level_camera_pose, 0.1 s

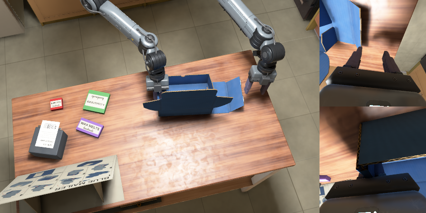R -35 1317 583, 3 89 -46, 100 0 6, 14. L 376 1247 595, -12 95 -29, 99 13 1, 60. Base. Camera 1343, -2 92 39, 100 2 0
R491829396503589454600500506014 L594812399488595471599513501060 B500500500

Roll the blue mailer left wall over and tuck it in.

R491832397503588452600500506012 L598823399479595477597523505060
